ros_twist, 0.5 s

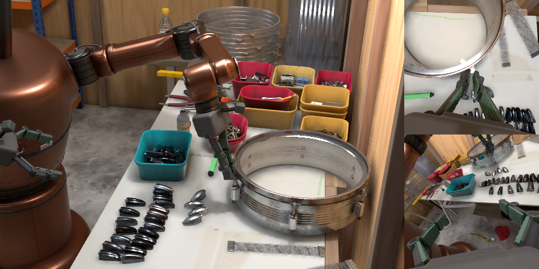R 534 -6 148, 8 87 -48, 95 -22 -23, 138. L 813 367 119, 30 17 -94, 48 -88 0, 10. Camera 1869 -444 941, -73 50 -47, 56 83 0

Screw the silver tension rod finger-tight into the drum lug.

right_twist: {linear: {x: 0.000, y: 0.000, z: 0.000}, angular: {x: 0.00, y: 0.00, z: 0.00}}
right_gripper: {position: 0.138}
left_twist: {linear: {x: 0.019, y: -0.014, z: 0.001}, angular: {x: 0.00, y: -0.01, z: 1.46}}
left_gripper: {position: 0.014}
